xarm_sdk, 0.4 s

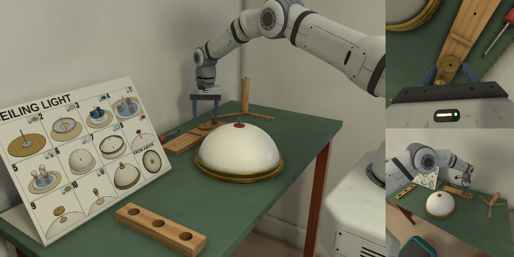R 752 -210 59, 0 1 -100, 81 59 0, 64. Base. Camera -10 744 497, 61 -70 -37, -76 -65 -1
arm.set_servo_cartesian([752.4, -210.3, 59.3, -180.0, -0.5, 125.9])
arm.set_gripper_position(494)
base.move(0.0, 0.0, 0.0)

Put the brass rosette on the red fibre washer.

arm.set_servo_cartesian([756.5, -212.5, 53.2, -180.5, 0.0, 124.9])
arm.set_gripper_position(533)
